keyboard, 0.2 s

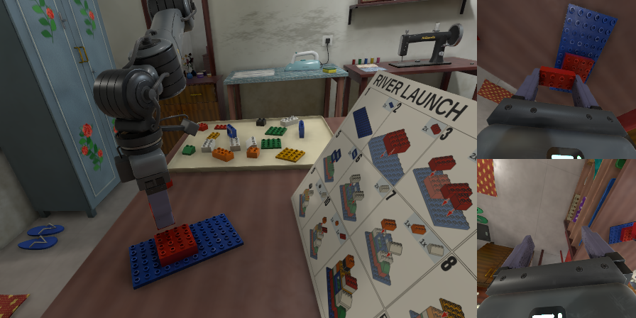R -483 138 384, 0 100 0, 94 0 35, 94. L -168 281 386, 0 100 1, 46 0 -89, 62. Base. Camera 351, -4 45 89, 100 9 0

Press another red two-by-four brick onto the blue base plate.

L> a11 f5 s34 e1 x11
